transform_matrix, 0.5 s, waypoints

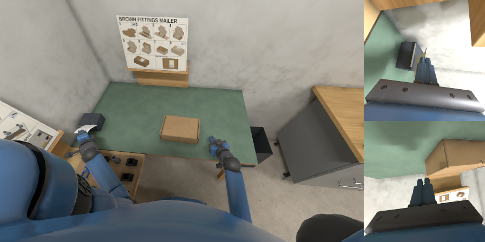R 498 -109 115, 80 33 -50, -38 93 0, 4. L 415 638 148, 60 75 -27, 35 5 94, 0. Base. Head 8 55. Camera 102 10 835, 57 8 -82, 14 -99 0
right matrix: -0.459 -0.378 0.804 0.498 -0.188 0.926 0.327 -0.109 -0.868 -0.001 -0.496 0.115; gripper: 0.004
left matrix: -0.718 0.347 0.603 0.415 0.657 0.052 0.752 0.638 0.230 0.936 -0.265 0.148; gripper: 0.000
base: 0.000 0.000 0.000
head: 0.141 0.960

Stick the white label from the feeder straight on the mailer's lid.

right matrix: -0.473 -0.616 0.630 0.532 -0.462 0.782 0.418 -0.072 -0.750 -0.093 -0.655 0.127; gripper: 0.007
left matrix: -0.718 0.345 0.604 0.425 0.657 0.050 0.753 0.579 0.230 0.937 -0.262 0.172; gripper: 0.001
head: 0.139 0.960
